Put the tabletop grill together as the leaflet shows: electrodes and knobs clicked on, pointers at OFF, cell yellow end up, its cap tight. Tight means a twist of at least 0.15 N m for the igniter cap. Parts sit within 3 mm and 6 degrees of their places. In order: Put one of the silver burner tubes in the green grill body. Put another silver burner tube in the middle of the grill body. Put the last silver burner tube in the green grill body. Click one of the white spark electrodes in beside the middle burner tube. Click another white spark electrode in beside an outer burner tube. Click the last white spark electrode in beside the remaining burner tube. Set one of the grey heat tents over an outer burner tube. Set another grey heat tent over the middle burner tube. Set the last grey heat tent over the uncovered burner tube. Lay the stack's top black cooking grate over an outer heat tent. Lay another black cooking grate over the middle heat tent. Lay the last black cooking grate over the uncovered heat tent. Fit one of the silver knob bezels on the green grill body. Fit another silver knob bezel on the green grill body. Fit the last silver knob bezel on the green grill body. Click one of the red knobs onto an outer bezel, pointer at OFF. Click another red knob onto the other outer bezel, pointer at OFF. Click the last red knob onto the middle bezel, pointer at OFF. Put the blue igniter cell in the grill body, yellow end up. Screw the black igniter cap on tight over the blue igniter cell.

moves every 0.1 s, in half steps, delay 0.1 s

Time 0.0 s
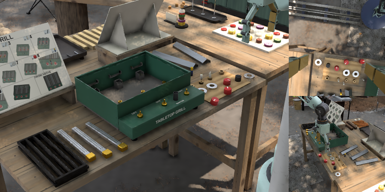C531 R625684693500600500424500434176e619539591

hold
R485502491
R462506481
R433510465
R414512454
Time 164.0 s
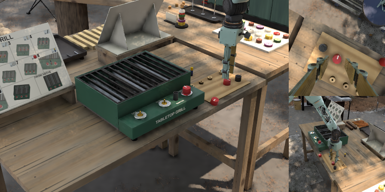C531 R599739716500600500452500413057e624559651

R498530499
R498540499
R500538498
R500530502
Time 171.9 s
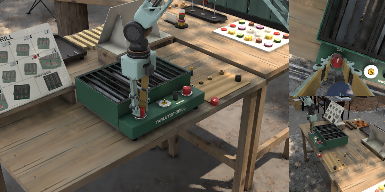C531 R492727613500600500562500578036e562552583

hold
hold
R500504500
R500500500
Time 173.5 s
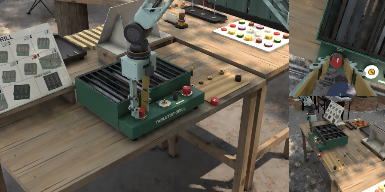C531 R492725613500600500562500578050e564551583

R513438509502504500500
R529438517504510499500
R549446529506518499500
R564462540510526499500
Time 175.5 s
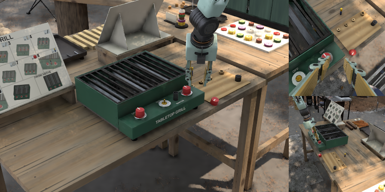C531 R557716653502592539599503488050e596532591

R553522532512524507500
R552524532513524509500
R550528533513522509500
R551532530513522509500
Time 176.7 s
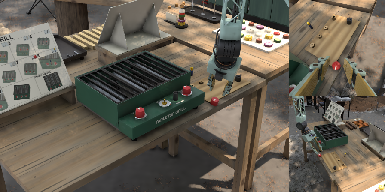C531 R580735667503585553589522459050e588547612

R496520501
R494538501498502499500
R491552504
R491550504
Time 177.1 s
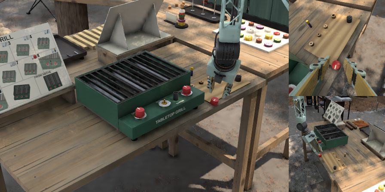C531 R579741668504585552588521458050e583553616

R491540504
R493528504
R498512499500500502500
hold
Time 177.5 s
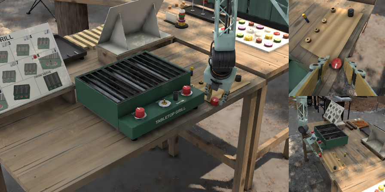C531 R578748669505585552588521458050e578559620

hold
hold
R500502502
R500500500500500500460
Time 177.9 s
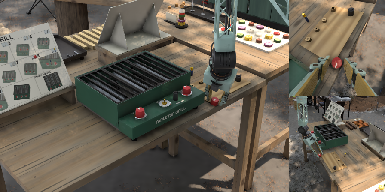C531 R578749668504585552588522458050e579559620

R500500500500500500460
R500500500500500500460
R500500500500500500460
R500500500500500500490
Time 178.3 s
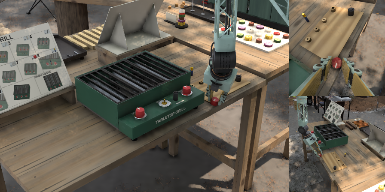C531 R578749668504585552588522458035e579559620

R500500500500500500490
R500500500500500500490
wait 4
R500478500
R498454500498502500500
R495432495495512503500
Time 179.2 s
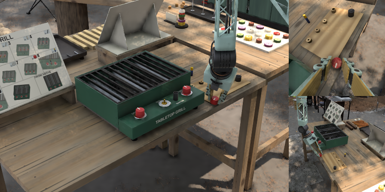C531 R578744668504585552588522458035e582554617

R488428495491522506500
R483438492487526507500
R479454491488526509500
R479466491489524507500
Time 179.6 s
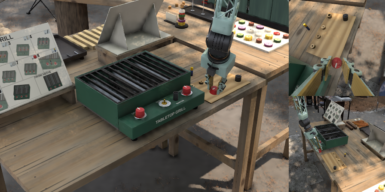C531 R575731667507589545578523442035e591542607

R479470491491522506500
R477470489491522506500
R476474487489524507500
R476474487489524507500
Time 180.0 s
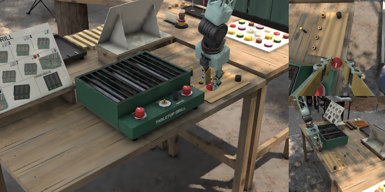C531 R570724664510592537565522428035e595538603

R474476486489526505500
R469476483489528505500
R465476482489530505500
R460476481488532503500
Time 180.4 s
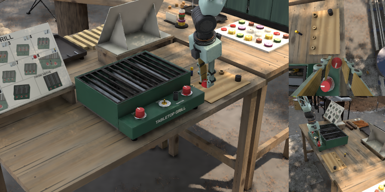C531 R563719661514595528548519414035e595536599

R457478478488534503500
R454480474488536503500
R454482474488538501500
R453484477488538501500
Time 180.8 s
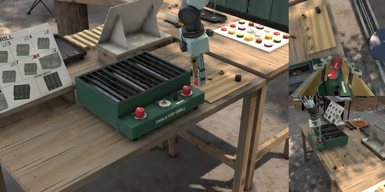C531 R554714656518597517523512404035e592537598

R453486477487536499500
R452488475489536499500
R452490475489538499500
R455490476491538496500
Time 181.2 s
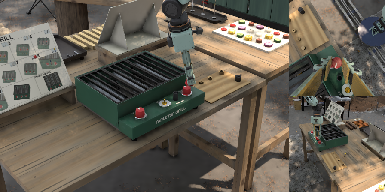C531 R544711651522597506500506400035e588539599

R453492477490536494500
R452492475490536492500
R452496475492538492500
R453498477492538492500
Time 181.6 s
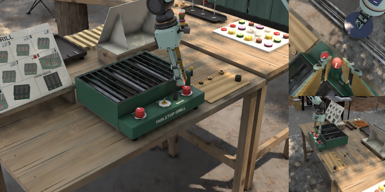C531 R533709645527596492470500405035e579547601

R453502477492536492500
R453508477491536490500
R455516476493534489500
R455528478495528489500
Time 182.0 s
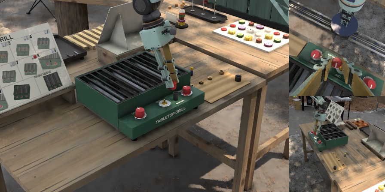C531 R522710639530593480446499416035e571555605

R465536482496522493500
R477542489497514497500
R493536496
R498520500
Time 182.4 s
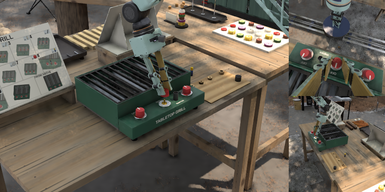C531 R516717636532591474438500422035e564563607

R502506500
R502500500502502500500
hold
hold
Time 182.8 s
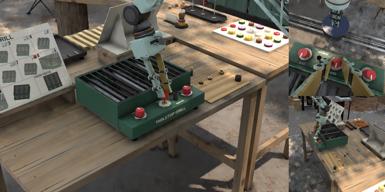C531 R517718636531591474437500423035e564563608

R500512502
R502524501
R502530501
R500526500
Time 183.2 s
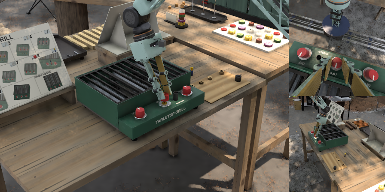C531 R517722636532591474437500423035e562566609

R500524500
R500522500
R502514500
R502510500
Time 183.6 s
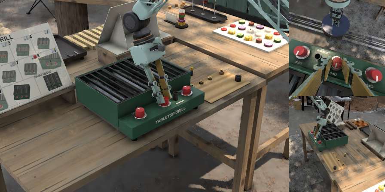C531 R517725636532591474437500423035e561568610

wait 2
R502504501
R500500502
R500498502
hold
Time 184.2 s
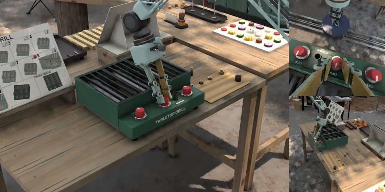C531 R517725636532591474437500423035e561568610

hold
R500498502500500500515
R500498502500500500514
hold
hold
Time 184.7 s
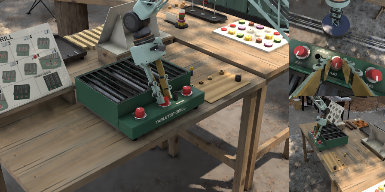C531 R517725637532591474437500423049e561567610

hold
hold
R500488500
R500468500
R504446509
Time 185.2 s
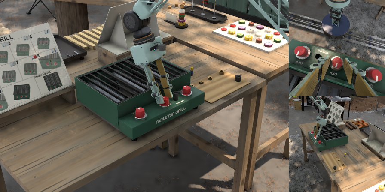C531 R517724637532591474437500423049e562566609

R508436525502502501500
R516440546503502503500
R524450564503502503500
R533462582505504503485
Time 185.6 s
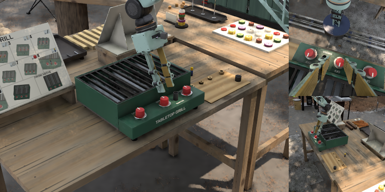C531 R519711644529593476436500423049e570559610

R539472595508504506500
R541482603508504508500
R541490605510504508500
R540498608510504506500
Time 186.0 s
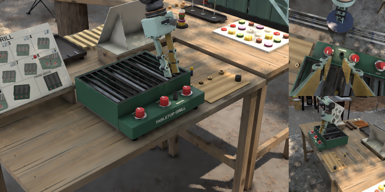C531 R527705664523595479433500426034e580557619

R539500606512504507500
R540506608512504507500
R541506605512504507500
R542510607513504509500
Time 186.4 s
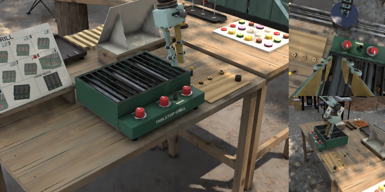C531 R536705687518597484431501428034e588558629

R541512605513504509500
R539516606513504509500
R539524604513504509500
R539530604513504509500
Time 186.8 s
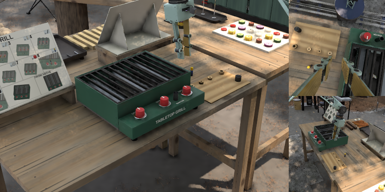C531 R545708710510599489428500430034e595562639

R538536602513506509500
R537546596513504509500
R535558588513504509500
R526566572512504507500
